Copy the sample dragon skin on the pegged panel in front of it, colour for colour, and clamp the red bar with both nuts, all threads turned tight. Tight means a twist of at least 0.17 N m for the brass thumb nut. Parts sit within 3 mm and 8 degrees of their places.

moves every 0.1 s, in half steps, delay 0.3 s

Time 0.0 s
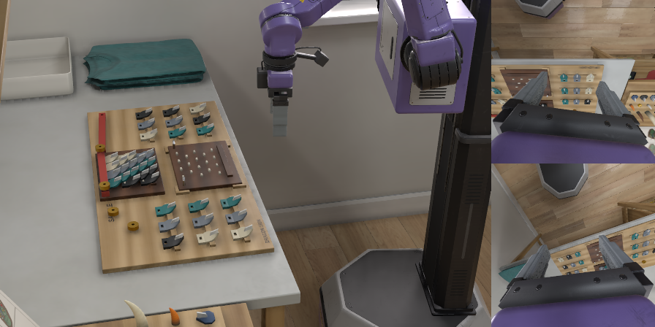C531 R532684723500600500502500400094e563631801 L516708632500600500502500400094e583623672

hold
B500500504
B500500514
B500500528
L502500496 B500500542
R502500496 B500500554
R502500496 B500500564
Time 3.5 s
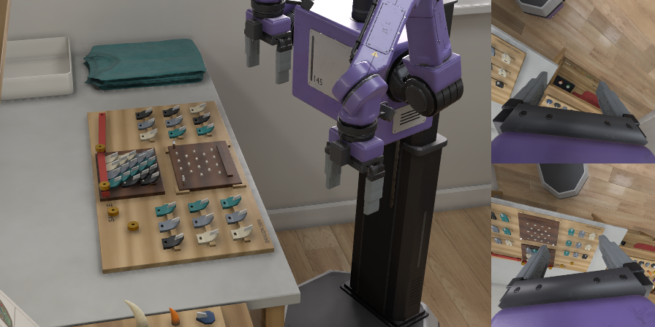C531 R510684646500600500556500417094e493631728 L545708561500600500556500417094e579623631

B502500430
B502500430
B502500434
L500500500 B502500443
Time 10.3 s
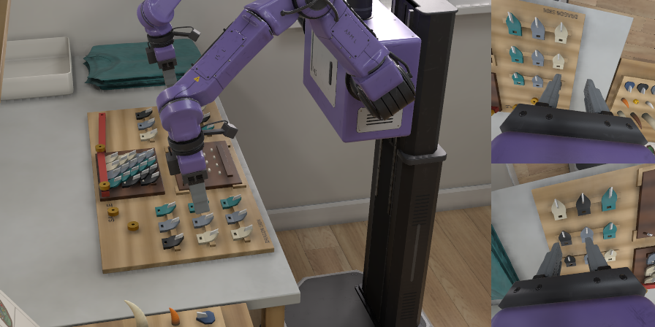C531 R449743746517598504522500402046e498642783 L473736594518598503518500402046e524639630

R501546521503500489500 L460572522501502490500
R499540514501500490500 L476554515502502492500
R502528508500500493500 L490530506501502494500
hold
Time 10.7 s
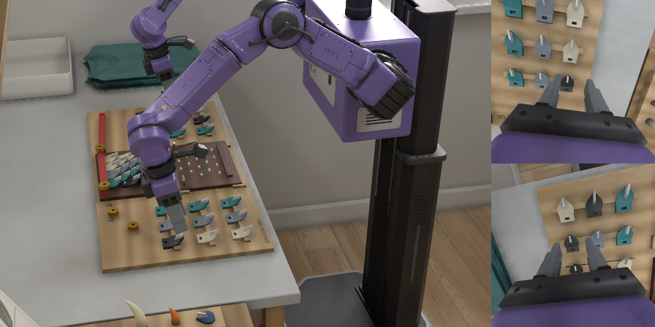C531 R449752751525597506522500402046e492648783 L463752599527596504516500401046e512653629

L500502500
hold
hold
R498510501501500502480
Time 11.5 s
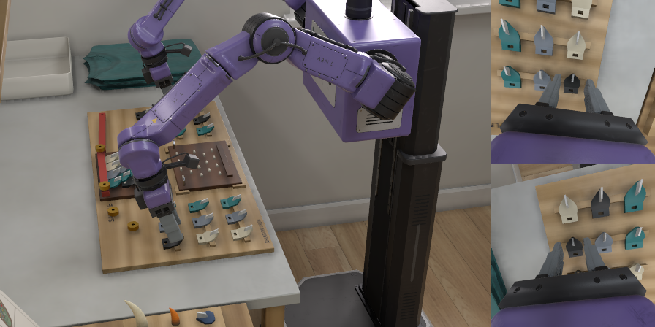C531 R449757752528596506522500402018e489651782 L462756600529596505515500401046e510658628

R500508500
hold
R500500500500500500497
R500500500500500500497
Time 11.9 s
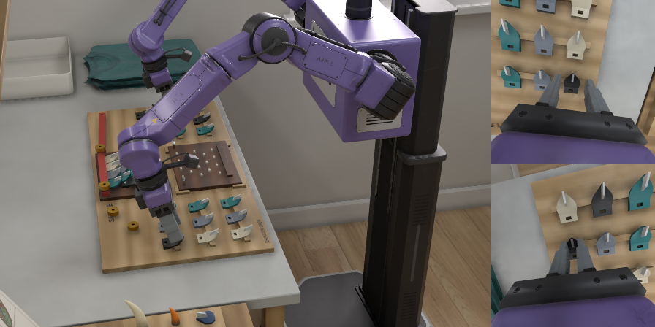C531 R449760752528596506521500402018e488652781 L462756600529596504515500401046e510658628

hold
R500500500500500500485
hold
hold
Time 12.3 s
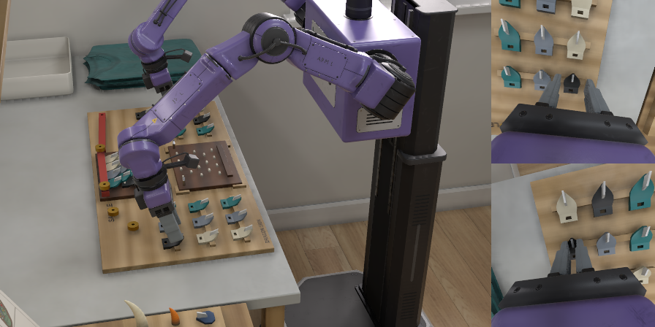C531 R449760752528596506521500402015e488652781 L462756600529596504515500401046e510658628

R500488500
R502468499e512488509
R508448483e519476505
R523436458
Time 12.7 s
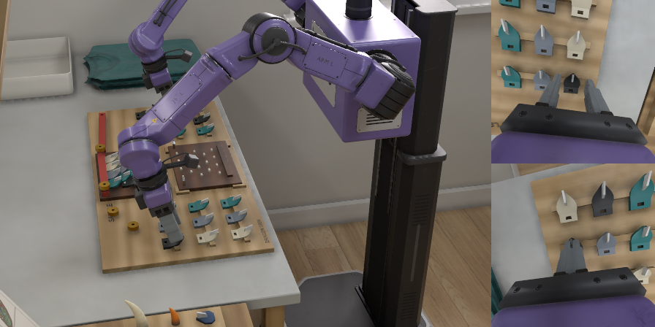C531 R449759752528596506521500402002e488652781 L462756600529596504515500401046e510658628

R538444428
R547466405
R556488393
R558498387e496486444
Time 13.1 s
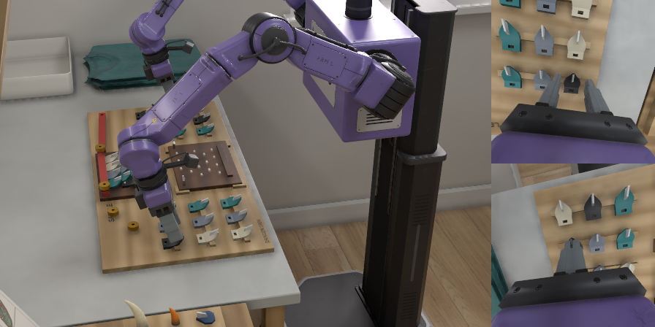C531 R452750746527596506521500402002e492647780 L462756600529596504515500401046e510658628

R558500387
R558500387
R559500389
R559500386
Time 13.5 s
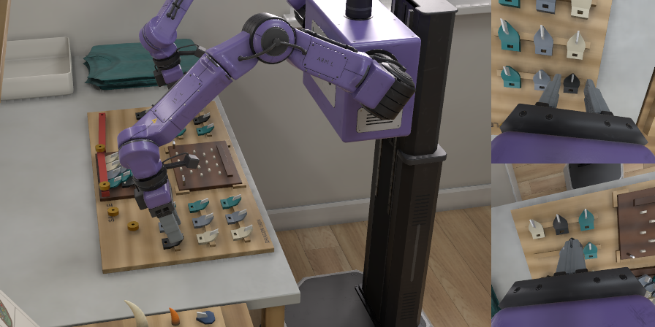C531 R461748726528596507521501402002e492643769 L462756600529596504515500401046e510657628

R559500386e501502429
R557500386e501506429
R558500387
R558500387
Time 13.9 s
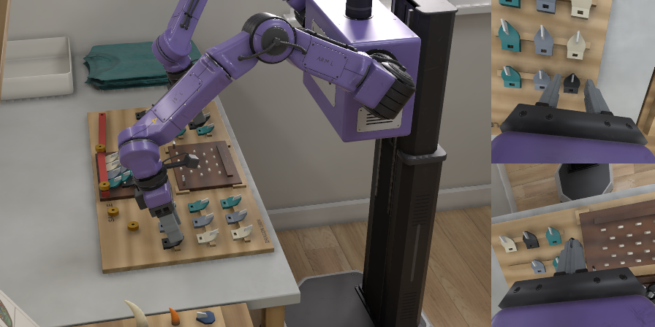C531 R473748704528596507521501402002e493642756 L462756600529596504515500401046e510657628

R555508394
R547522408
R533534435
R517536463
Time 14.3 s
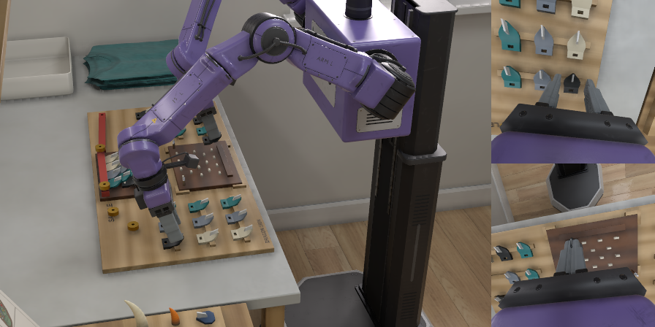C531 R482748687528596507521501402002e494643742 L462756600529596504515500401046e510657628

R507528484
hold
hold
hold
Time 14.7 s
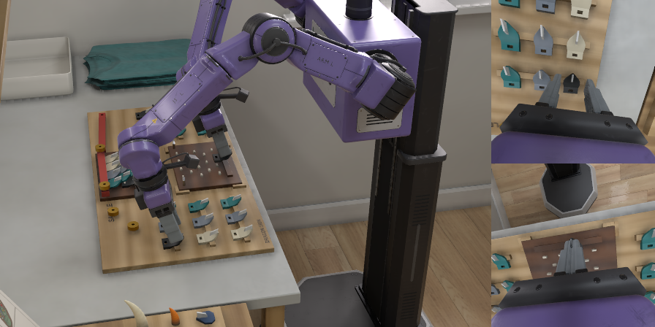C531 R487754678528596507521501402002e494647734 L462756600529596504515500401046e510658628

R499502498 L500510500500494500480
R499506498 L498520501500488500472
R501510497 L498524501500488500500
R499512498 L498520501
R500512500 L500512500
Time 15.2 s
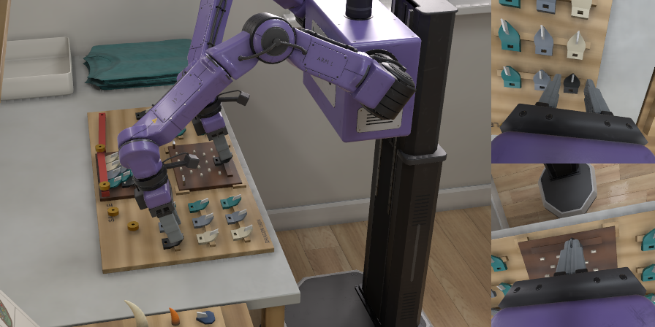C531 R487755678528596506521500402002e494648734 L462756600529596505517500401022e509658628

R500512500 L501506502
hold
hold
hold
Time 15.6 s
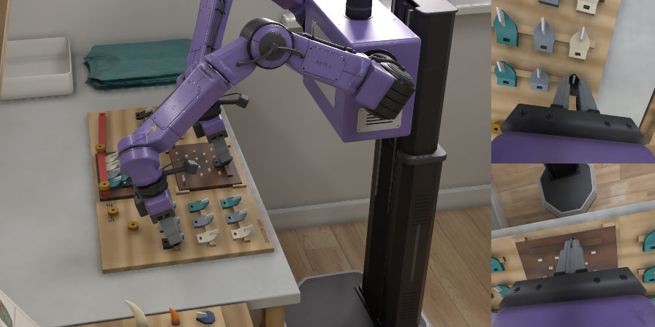C531 R487757678528596506521500402002e493649733 L462760600528596506521500402018e509660627

R500504500500500500515 L499500498500500500482
R500504500500500500514
hold
L500502500
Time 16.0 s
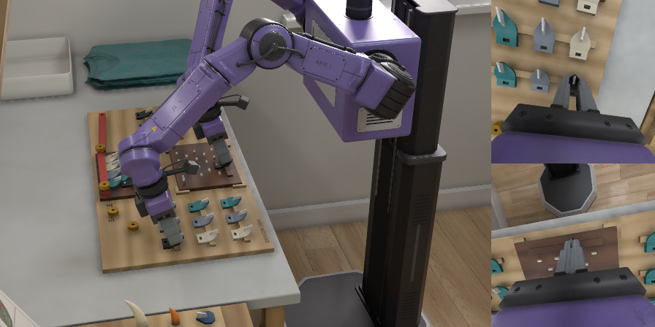C531 R487757678528596506521500402008e493649733 L462760600529596506521500402018e508660627

R500498500500500500505 L500498500
R500484500 L501480502e505488511
R498470504500500500524 L503458505
R495460522e504476533 L512440530
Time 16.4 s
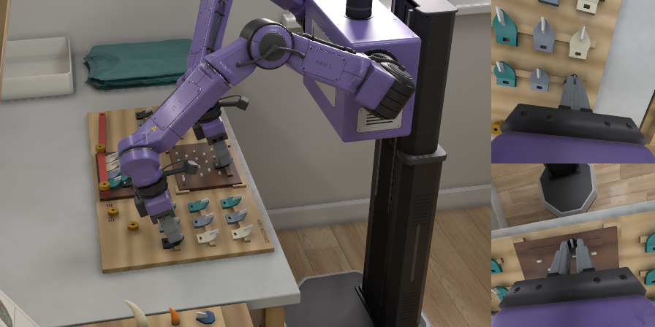C531 R487758677528596506521500402020e493649733 L462760600529596506521500402002e508660627

R489464544 L525436560
R485476563 L535454591
R479488574 L542476610e537444560
R479496576 L547494619e538450540
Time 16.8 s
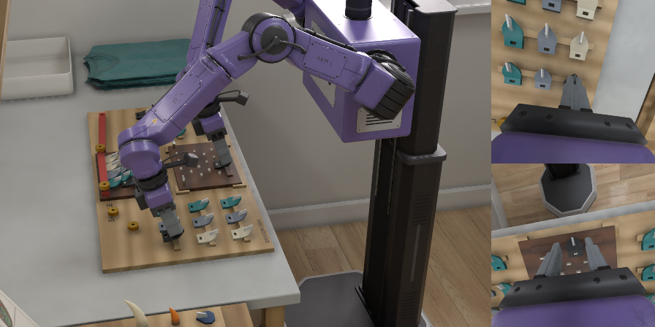C531 R486752680528596506521500402045e494646737 L463751604528596506521500402002e512653632

R479498576 L549500622e542452526
R480500575 L549500622e541458517
R480500575 L550500624e537464515
R480500578 L549498625e532470513
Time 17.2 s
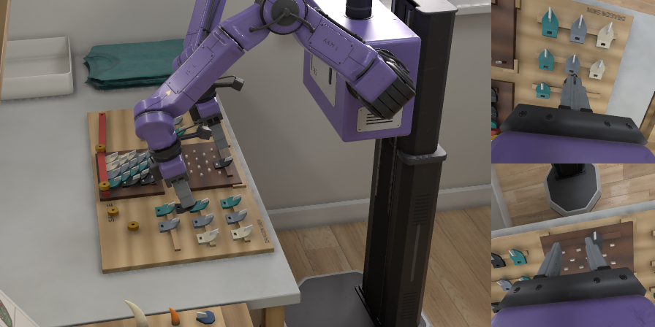C531 R482751694528596506521500402045e493642747 L471748624528596506521500402002e518643640

R480500578 L549498625e528474511
R479500576 L548500623e523480507
R480500575 L546502622e516486511
R480506575 L542514606e506498513
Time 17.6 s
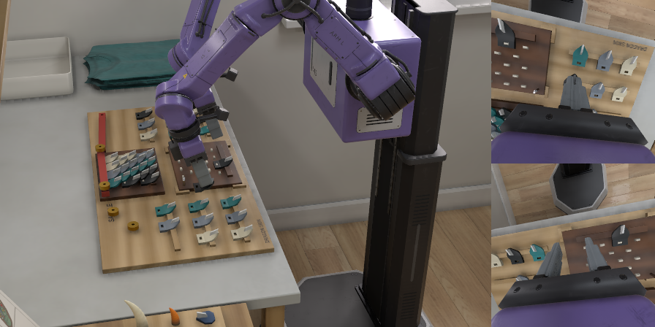C531 R479750706528596506521500402045e494641757 L479748643528596506521499402002e525638643

R480512571 L533528585e491508508
R485522556 L522536555e482516502
R490528537 L510532527
R496524517 L504520510
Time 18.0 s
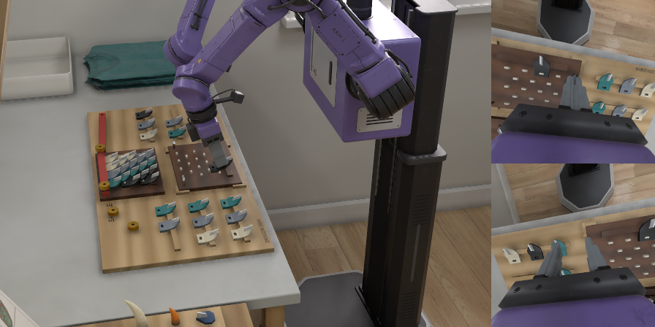C531 R475751719528596506521500402045e494640766 L486750663528596505521499402002e526636646

L501510502
hold
hold
hold
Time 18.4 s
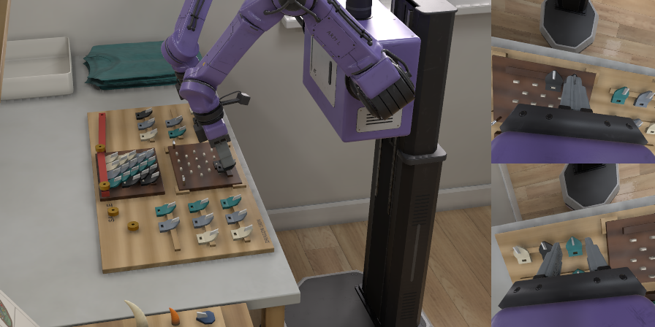C531 R473755725529596506521500402045e493642768 L488755669529596506521500402002e524638646

R500510500500500500480
R500520500500500500473 L499502498
R500524500 L499508498
R500520500 L500512500
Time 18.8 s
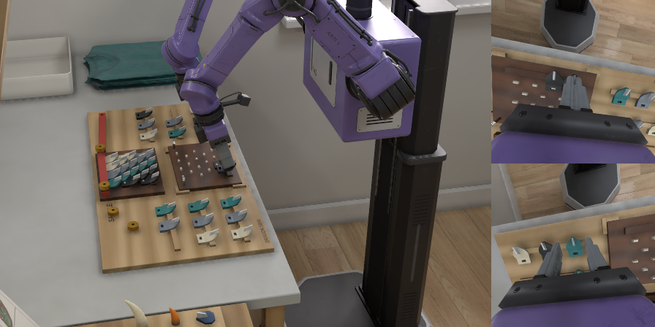C531 R474755725528596506521500402045e493642768 L488755669529596506521500402002e524639646

R500512500 L500512500
R500508500 L500510500
hold
R500502500500500500497 L500504500
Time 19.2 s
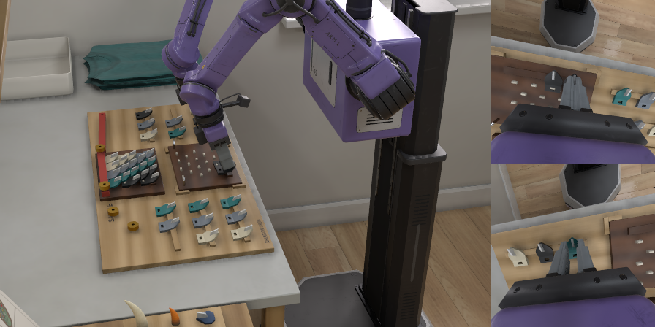C531 R473759725529596506521500402018e491644767 L488756669529596506521500402002e523640646

hold
R500500500500500500484 L500502500500500500514
hold
hold
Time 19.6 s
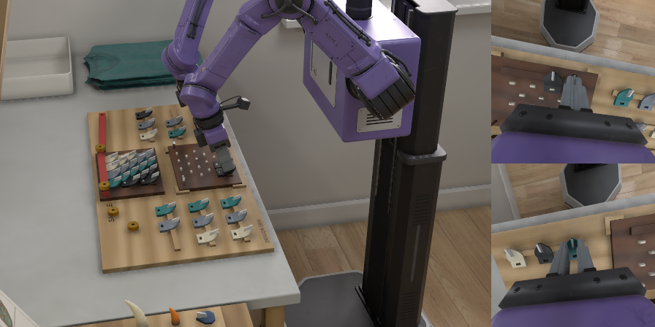C531 R473760725528596506521500402015e491644766 L488757669529596506521500402002e522640646

hold
R500490500 L500490500500500500506
R502468499 L500476500
R504448488 L495464489500500500524
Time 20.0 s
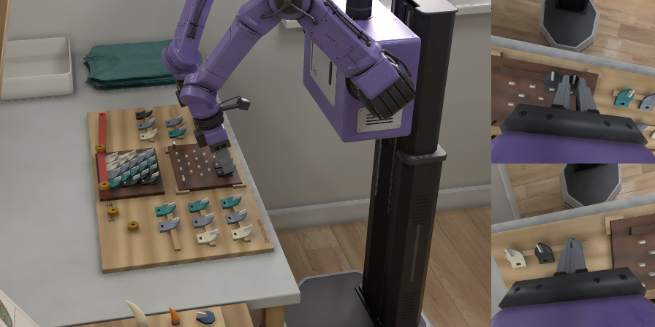C531 R473760725528596506521500402002e491644766 L488758669529596506521500402016e522640646

R511436468e526474500 L486462466
R517444440e516480481 L478472445
R523466418 L472484431
R525486407 L467494424
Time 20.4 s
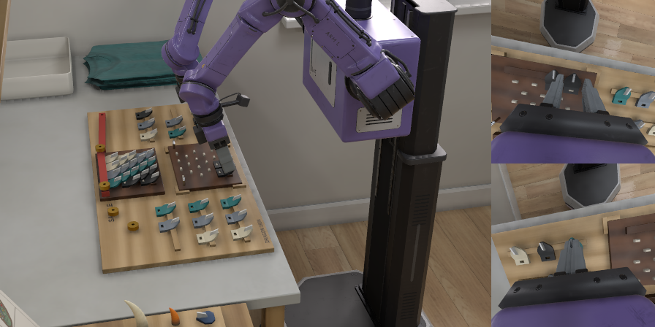C531 R474752724528596506521500402002e495640767 L487753667529596506521500402046e525638644

R528498403 L466500422
R528500403 L467500424
R528500403 L468500426
R528508408 L468504426
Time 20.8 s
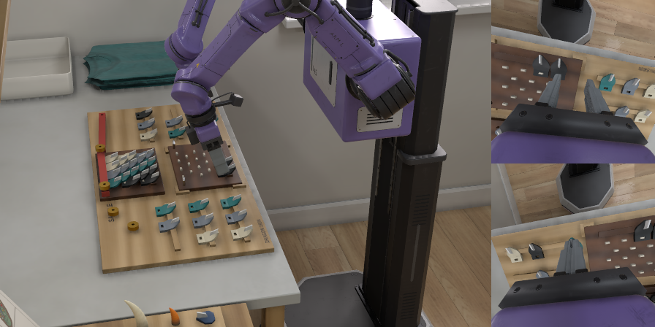C531 R478748708528596507521501402002e495639758 L482750654529596506521500402046e524638638

R525524414e489526436 L468510426
R519534435e487530449 L473518437
R511536460e486528466 L479528454
R504528483 L487528475
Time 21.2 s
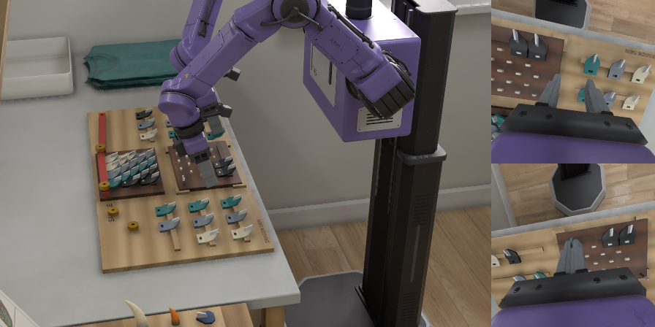C531 R483749694528596507522501402002e494642745 L477751642529596506521500402046e521641632

hold
hold
hold
L502500499
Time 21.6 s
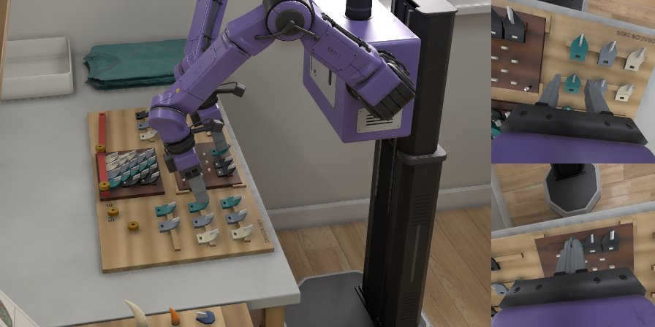C531 R485754687529596507521500402002e492646741 L473755635529595506521500402046e518645629

hold
L500506500500500500480
R499502503 L503516501
R501506502 L503522501500500500477
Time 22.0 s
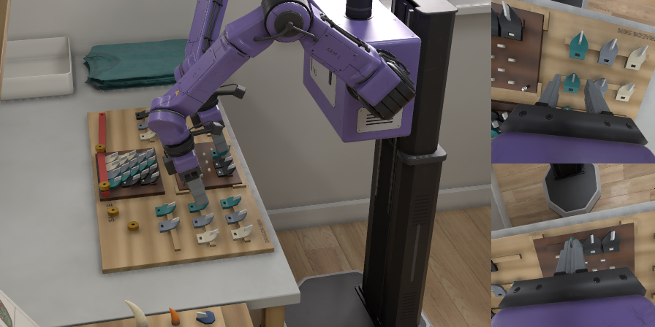C531 R485755687529596506521500402002e492646741 L473756634529596506521500402046e518645629

R501510502 L502522499
R500512500 L500516500
R500512500 L500510500
R500510500
